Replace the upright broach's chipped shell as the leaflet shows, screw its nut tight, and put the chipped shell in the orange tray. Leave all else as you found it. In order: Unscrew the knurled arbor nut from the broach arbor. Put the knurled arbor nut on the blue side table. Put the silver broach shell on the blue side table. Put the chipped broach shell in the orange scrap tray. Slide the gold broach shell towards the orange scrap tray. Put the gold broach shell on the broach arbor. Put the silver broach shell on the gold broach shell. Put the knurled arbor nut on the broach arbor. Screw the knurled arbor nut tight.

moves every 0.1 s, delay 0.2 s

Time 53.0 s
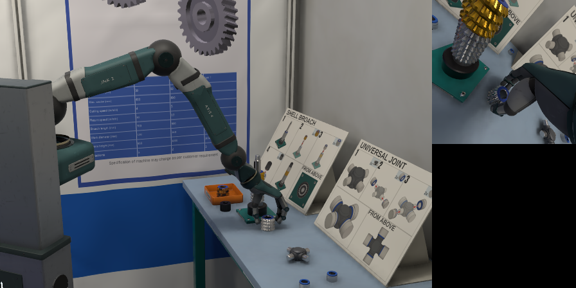C515 R540675685500600498597500524048t515515624i521579626m504579626e465548665

Rt500502500i500498500m501500500
Rt501509499i500495499m500498500
Rt500499500i500495500m500496500
hold
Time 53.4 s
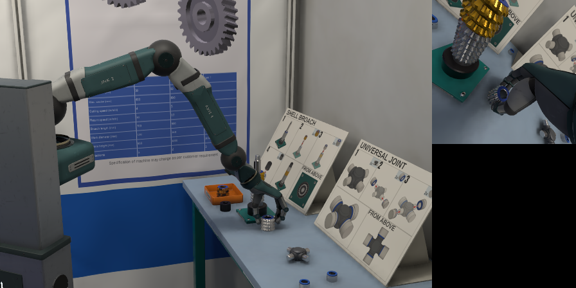C515 R540675685500600498597500524043t515517624i521575626m504576625e465548665

Ri500501500m500496500
Ri500502500m500495500
Rt500504500i500496499m500499500
Rt501512498i500490498m500497499
Rt502520496i500486497m500495498
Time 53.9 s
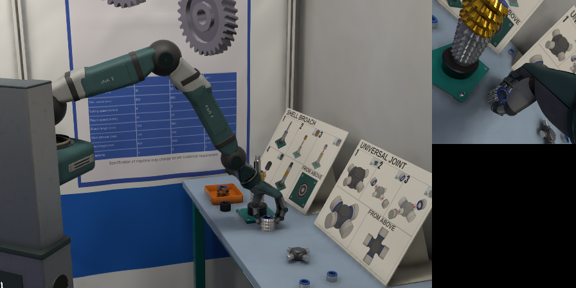C515 R540675685500600498597500524041t515516624i521574626m504572625e465548665

Rt501515497i500490498m500496498
Rt501514498
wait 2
R500487500
R500474500
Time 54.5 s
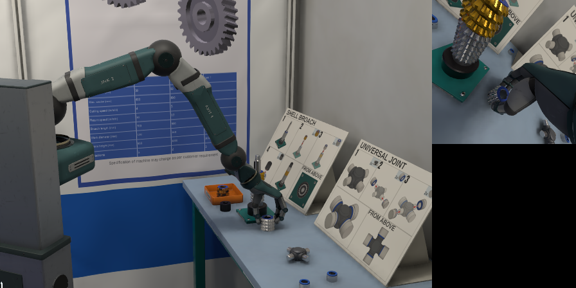C515 R540675685500600498597500524037t515518624i522571625m504571625e465548665

R500460500t501516497i499489498m501495499
R499452500t501518496i499487497
R500447502t501520496i499486497m500494499
R499446504500499500500m500494498
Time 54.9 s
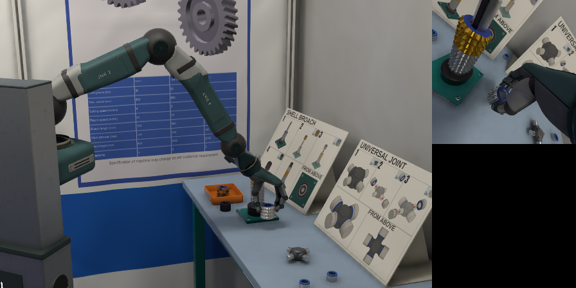C515 R540662685500600498597500524037t515519624i521571625m504571625e462541664

R498447509500498500500
R497449515500497500500t502520496
R495452522500496501500
R493456529500495501500
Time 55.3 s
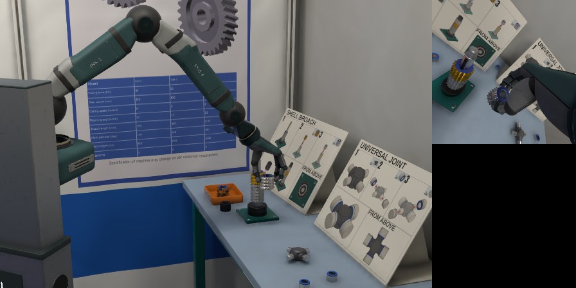C515 R539639688501600498596500526037t515519624i521571625m504571625e453525663

R492462535500494500500
R491469539500493500500
R491481536500493500500
R493491529500495500500
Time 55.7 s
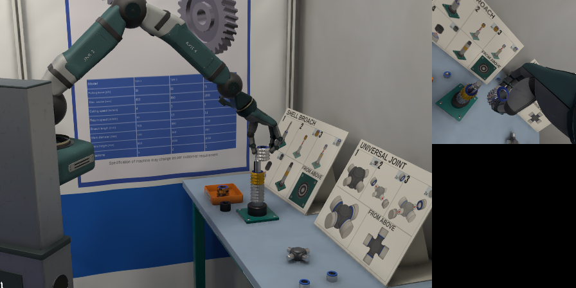C515 R536621701501600498594500534037t515519624i521571625m504571625e444516665

R496503519500497500500
R497511510
R499508504
R499502501500500500500
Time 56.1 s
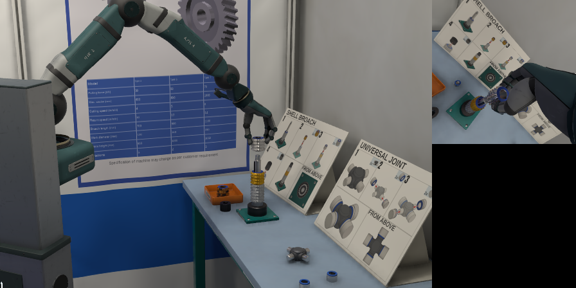C515 R534620712501600498591500541037t515519624i521571625m504571625e442516669

hold
hold
R500506501
R500512501
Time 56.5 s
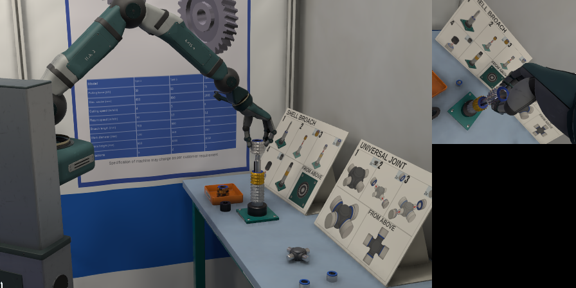C515 R533621712501600498591500541037t515519624i521571625m504571625e442517670

R500515500
R500515500
R500518500
R500521500
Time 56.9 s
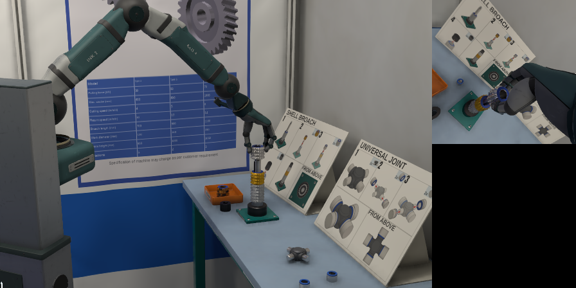C515 R534627713501600498591500541037t515519624i521571625m504571625e444519671

R500520500
R499515500
R499508500
hold
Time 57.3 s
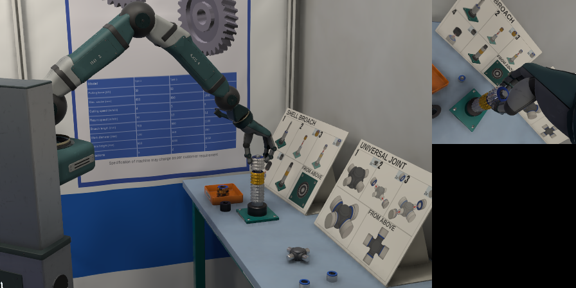C515 R534635713500600498591500541037t515519624i521571625m504571625e448523673

hold
R500501500t501510498i499493498m500497499
R499501500500500499500t500499500i500499500m500499500
R499500500t500498500i500502500m500502500
R500498500t500496500i500504500m500504500
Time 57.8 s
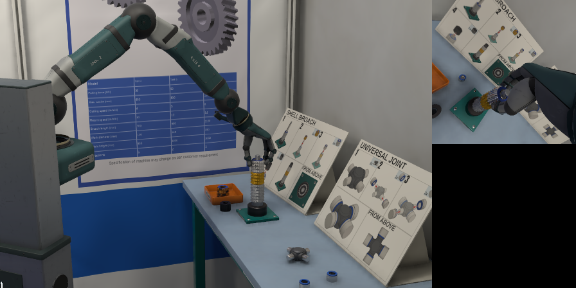C515 R534637713501600499591500541038t515518624i521571625m504571625e449524673

R500489500t500494500i500509500m500508500
R500478500500500501500m500508500
R499471500t501499500i500505500m500505500
R497472501i500501500
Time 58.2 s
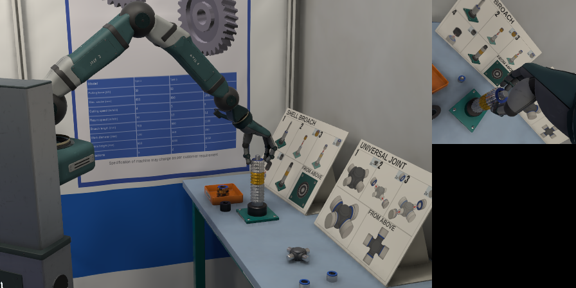C515 R534633713501600499591499541049t514513624i521578626m504577625e448523673

R489483505500498500500
R480497510500497500500
R472511514500495500500
R467522516500494500500
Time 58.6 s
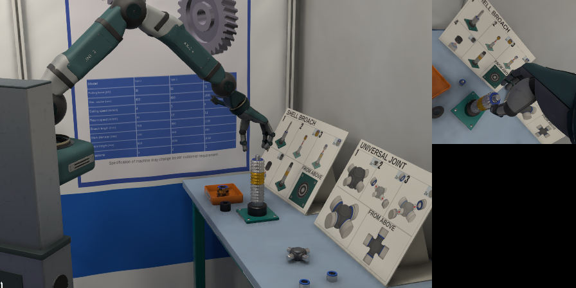C515 R530624714501600499591500543052t515513624i521581626m504581625e443517671

R466531517500494500500
R468538516500495501500
R473543514500496501500
R478546512500496500500
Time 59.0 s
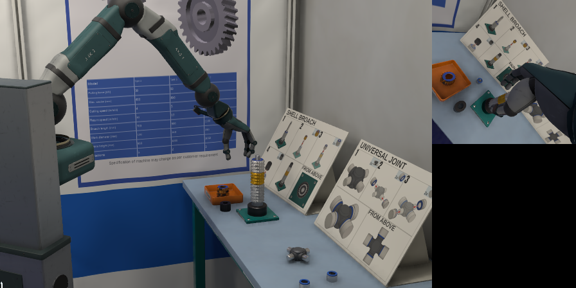C515 R516635721501600498587500550052t515513624i521581626m504581625e440517675

R485546508500497500500
R490543505500498500500
R495535503
R497525502
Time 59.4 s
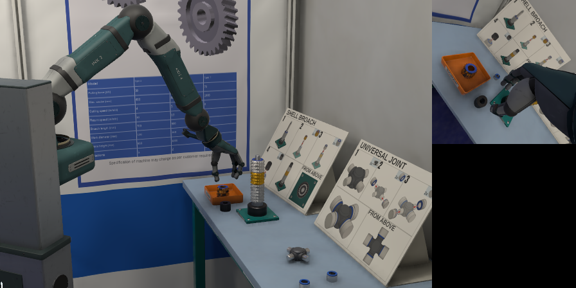C515 R508655725501600498584500554052t515513624i521581626m504581625e445526682

R499513501
hold
hold
hold
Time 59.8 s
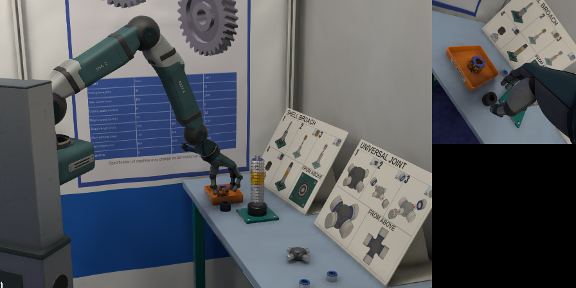C515 R507664726501600498584500555052t515513624i521581626m504581625e449534686

hold
R501510501
R503519501
R503524501
R502525501t500505500i500495500m500495500
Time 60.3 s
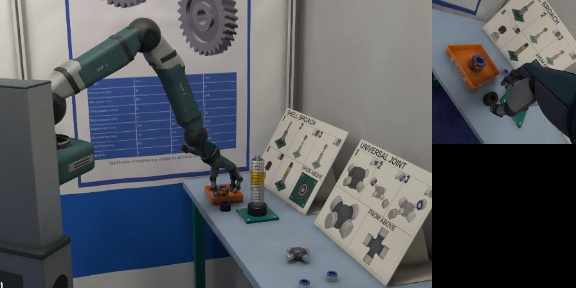C515 R507667726501600498584500555052t515513624i521581626m504581625e450535686

R501521500
R500515500t500505500i500495500m500495500
R500508500m501500500
Rt500507499i500496499m500499500
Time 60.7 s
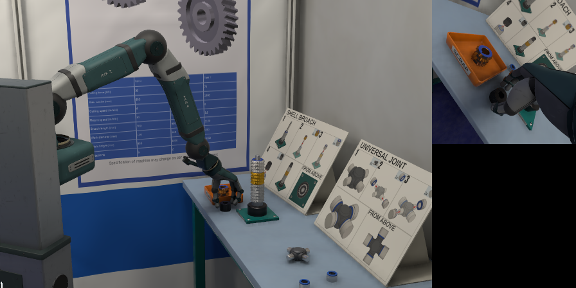C515 R508677726501600498584500555044t515517624i521576626m504576625e454544688

Rt500501500i500498500
Rt500504500i500496500m500497500
Rt500506499i500495499m500497499
Rt500508499i500494499m500496500
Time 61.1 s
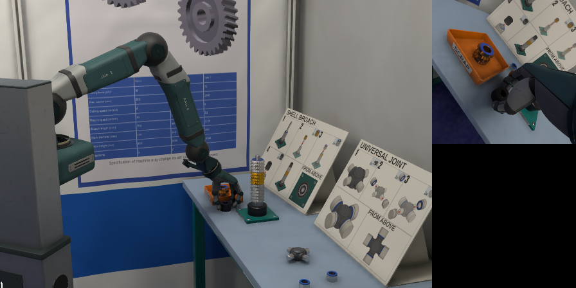C515 R508678726501600498584500555038t515521624i521573625m504575625e454545689

Rt500507499i500495499m500496500
Ri500495499
Rt501507499i499494499m500497500
Ri499493499
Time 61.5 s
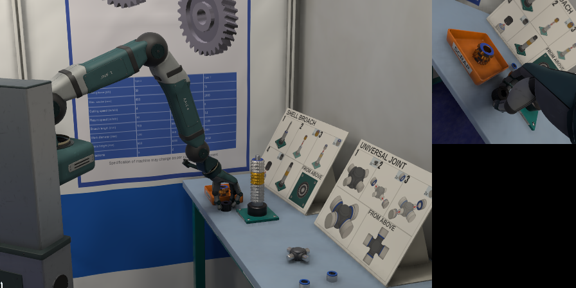C515 R508678726501600498584500555031t515524624i521570625m504570625e454545689

hold
Rt501508499i500493499
R500498500
R500487500
R500474500
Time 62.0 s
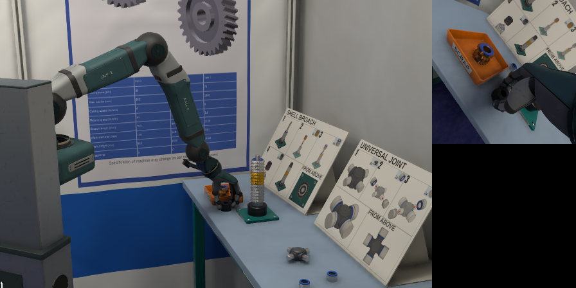C515 R508678726501600498584500555030t515524624i521569625m504569625e454545689

R500461500
R500453500
R502448499
R504447498500501500500
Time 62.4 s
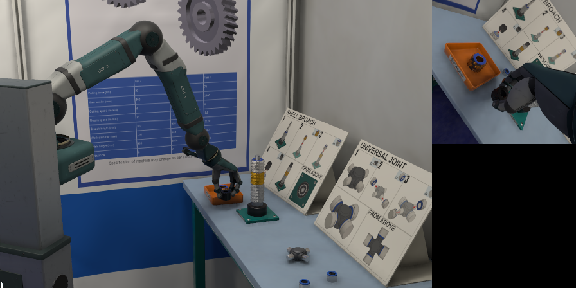C515 R508665726501600499584500555030t515524624i521569625m504569625e451537687

R509447495500502500500
R514449492500503501500
R521453489500504501500
R527457486500505500500
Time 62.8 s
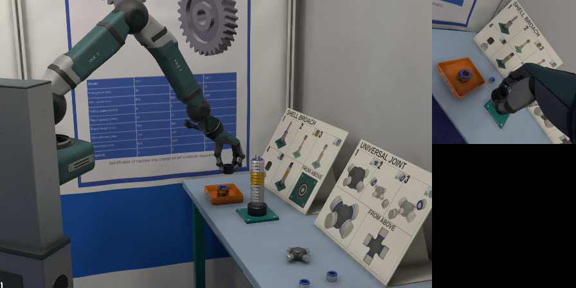C515 R511642724501600499585500553030t515524624i521569625m504569625e442521680

R533463482500505500500
R536471481500506500500
R533482482500505500500
R527492484500504500500
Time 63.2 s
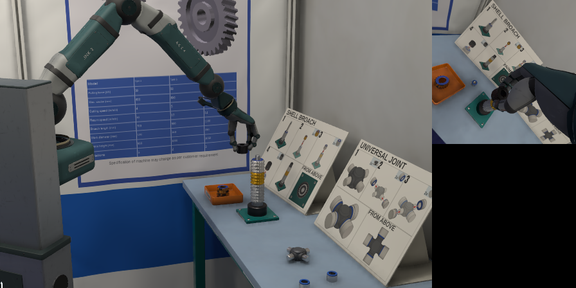C515 R523625718501600499589500546030t515524624i521569625m504569625e439515673

R517503490500503500500
R508511495
R503509498
hold
